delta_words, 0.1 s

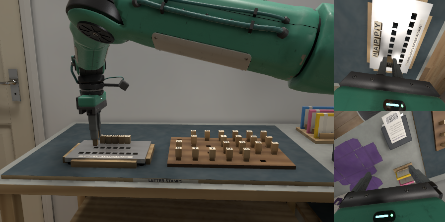R 620 74 780, 0 100 0, -95 0 30, 110. L -212 243 783, 1 100 1, -7 1 -100, 16. Base. Camera 320, 0 22 98, 100 1 0

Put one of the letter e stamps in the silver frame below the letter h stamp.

R right 0 tipaway 0 L down 3 away 1 close 16 B500500500
